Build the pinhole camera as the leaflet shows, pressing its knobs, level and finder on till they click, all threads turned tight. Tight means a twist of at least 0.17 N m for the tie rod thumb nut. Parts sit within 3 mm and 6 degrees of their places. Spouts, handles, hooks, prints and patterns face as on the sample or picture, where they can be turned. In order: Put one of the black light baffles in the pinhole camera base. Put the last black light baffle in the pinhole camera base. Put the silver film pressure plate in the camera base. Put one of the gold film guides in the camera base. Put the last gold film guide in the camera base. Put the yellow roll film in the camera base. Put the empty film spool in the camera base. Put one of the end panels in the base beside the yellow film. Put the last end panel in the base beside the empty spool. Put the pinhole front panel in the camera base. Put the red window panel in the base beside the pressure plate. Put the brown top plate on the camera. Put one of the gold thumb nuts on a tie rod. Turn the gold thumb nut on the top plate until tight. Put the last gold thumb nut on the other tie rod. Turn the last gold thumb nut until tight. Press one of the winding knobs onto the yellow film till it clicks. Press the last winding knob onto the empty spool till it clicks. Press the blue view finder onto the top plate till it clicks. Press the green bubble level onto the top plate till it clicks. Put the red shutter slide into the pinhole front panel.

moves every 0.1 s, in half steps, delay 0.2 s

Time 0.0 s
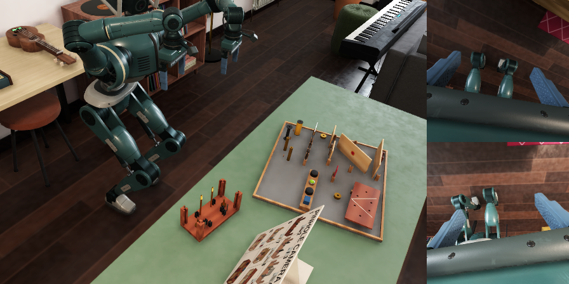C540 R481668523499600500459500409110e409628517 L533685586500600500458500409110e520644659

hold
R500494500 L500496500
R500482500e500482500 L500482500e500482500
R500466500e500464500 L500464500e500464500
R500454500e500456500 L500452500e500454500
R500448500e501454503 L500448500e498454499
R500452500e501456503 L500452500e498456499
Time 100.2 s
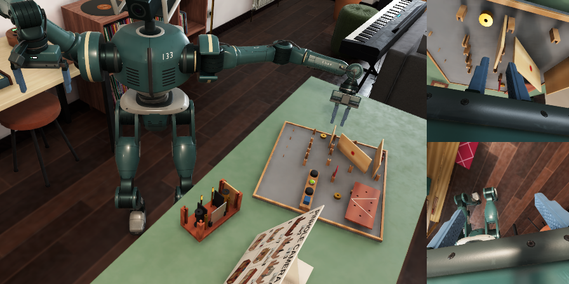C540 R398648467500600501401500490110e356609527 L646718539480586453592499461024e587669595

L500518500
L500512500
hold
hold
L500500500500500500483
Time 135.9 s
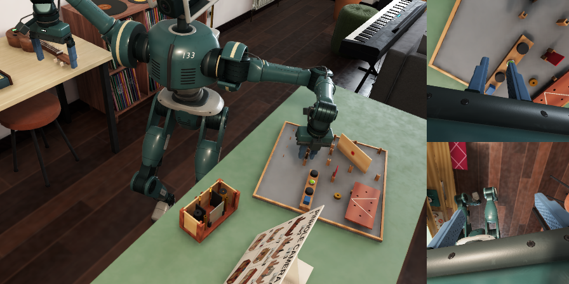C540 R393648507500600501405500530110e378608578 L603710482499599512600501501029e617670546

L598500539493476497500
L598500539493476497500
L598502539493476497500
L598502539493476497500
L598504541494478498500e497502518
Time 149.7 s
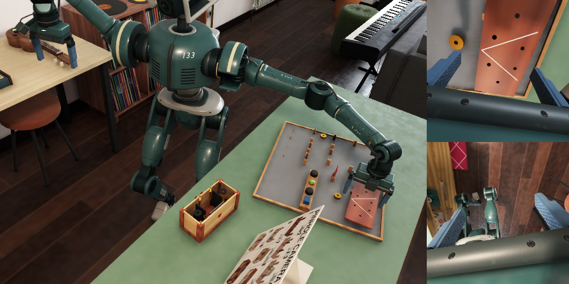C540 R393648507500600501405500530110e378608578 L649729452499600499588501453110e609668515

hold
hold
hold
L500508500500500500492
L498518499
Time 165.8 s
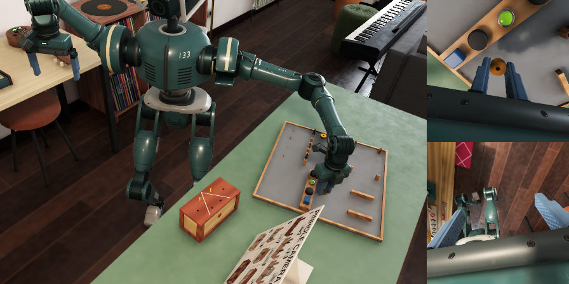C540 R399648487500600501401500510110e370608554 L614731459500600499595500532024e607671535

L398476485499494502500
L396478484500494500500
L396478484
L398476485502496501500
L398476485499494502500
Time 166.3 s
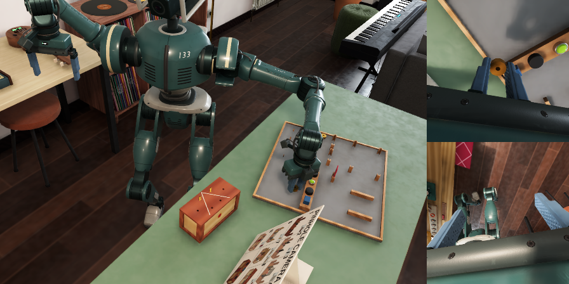C540 R399648487500600501401500510110e370608554 L586724455500600499593501537024e605671528

L398476485499494502500
L396476484500494500500
L396478484502494501500
L399478483500494500500
L398478485500494500500e449496441
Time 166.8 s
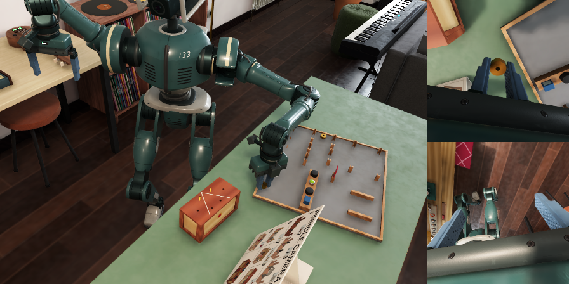C540 R399648487500600501401500510110e370608554 L558717451499600499591501542024e597674515

L398478485500494500500e445494444
L404482486e442496447
L415488486499496502500
L429494487
L443500491
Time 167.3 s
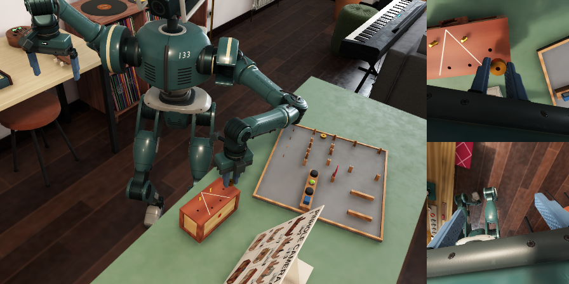C540 R399648487500600501401500510110e370608554 L530711447500600499589501546024e583674499

L465508496500500500500
L484514497
hold
L500504500
hold
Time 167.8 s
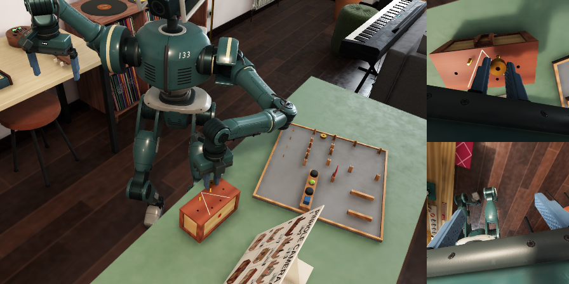C540 R399648487500600501401500510110e370608554 L517712445499600499588501548024e574674493

L500500500
hold
L500502500
L499504502
L501508503
L502512501
L500512500
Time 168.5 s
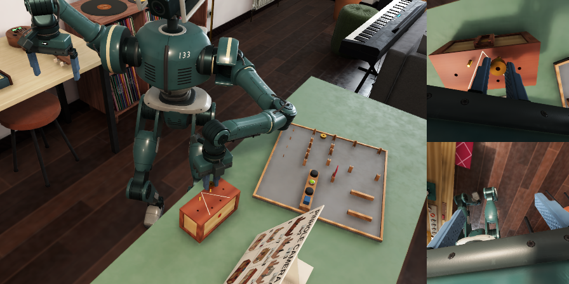C540 R399648487500600501401500510110e370608554 L517713445499600499588501548024e574675493

L500512500
L500510500
L500510500
L500508500
L500506500
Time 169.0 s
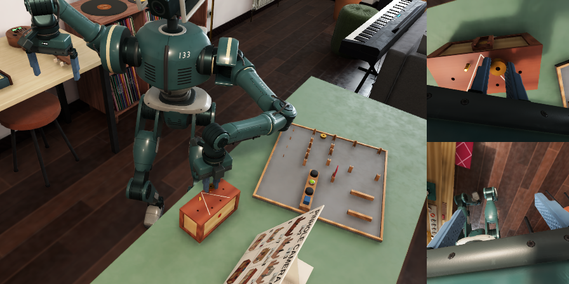C540 R399648487500600501401500510110e370608554 L517716445499600499588501548024e574676493

hold
hold
L500502500500544500500
L500502500500588500500
L500502500500604500500
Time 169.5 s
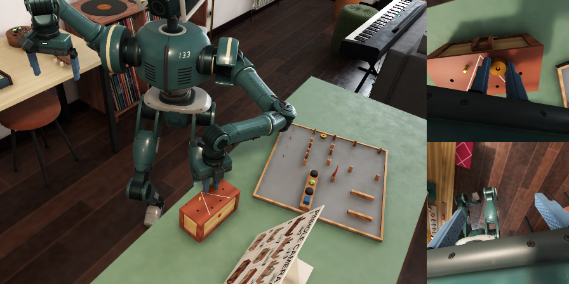C540 R399648487500600501401500510110e370608554 L517717445499600499588501548024e574677494

L500502500500606500500
L500502500500606500500
L500502500500606500500
L500502500500606500500
L500502500500606500500
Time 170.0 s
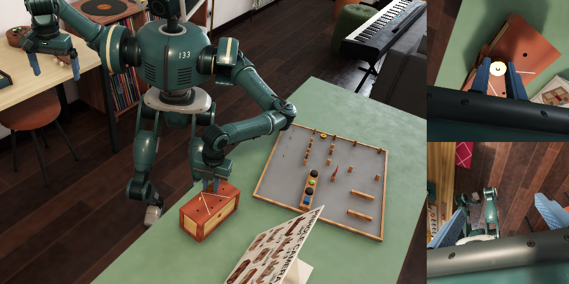C540 R399648487500600501401500510110e370608554 L517717445499600499592500460024e574675494

L500502500500606500500
L501502498502606501500
L501502498502606501500
L501502498500606500500
L501502498500606500500
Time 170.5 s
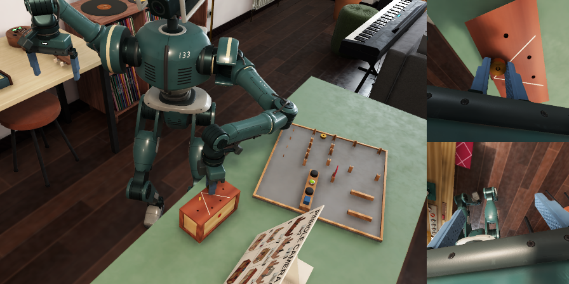C540 R399648487500600501401500510110e370608554 L517717445499600499517499401024e575674493

L501502498500606500500
L501502498500606500500
L501502498500606500500
L501502498500606500500
L501502498500606500500
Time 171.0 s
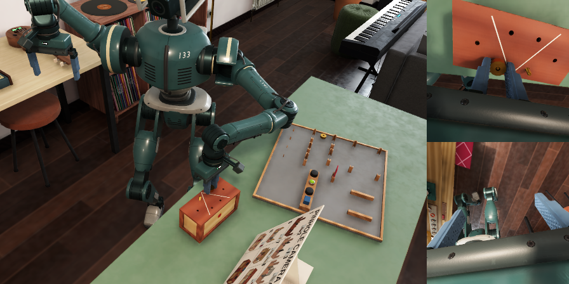C540 R399648487500600501401500510110e370608554 L517717445499600499427499432024e575673494

L501502498500604500500
L501502498500606500500
L501502498500606500500
L501502498500598500500
L499502497500562500500
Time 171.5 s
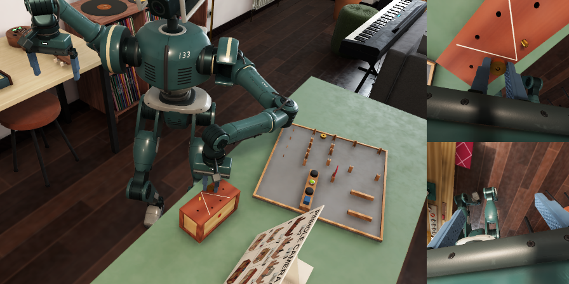C540 R399648487500600501401500510110e370608554 L517717445499600499403499523024e575672494

hold
L499502497500504500500
hold
hold
L500500500500500500500
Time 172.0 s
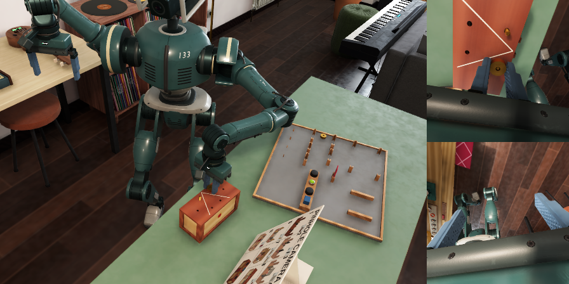C540 R399648487500600501401500510110e370608554 L517717445499600499424500566024e575672494

hold
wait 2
L499500497500452500510
L499502497500406500506
L500502500500388500500
L500500500500388500500
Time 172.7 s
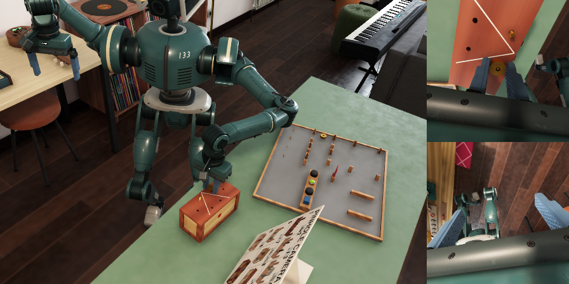C540 R399648487500600501401500510110e370608554 L517717445499600499411500546031e575672494

L500498500500388500500
L500500500500388500500
L500500500500388500500
L500500500500390500500
L500500500500388500500
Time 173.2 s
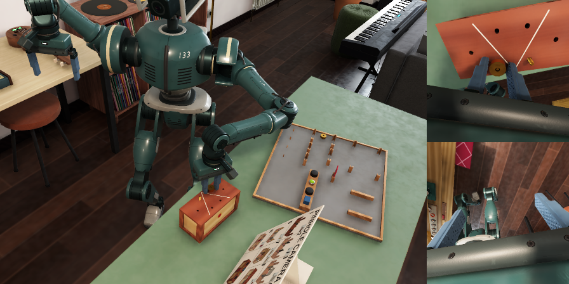C540 R399648487500600501401500510110e370608554 L517717445499600499415499447030e575674493

L500500500500388500500
L500500500500388500500
L500500500500388500500
L500500500500388500500
L500500500500388500500
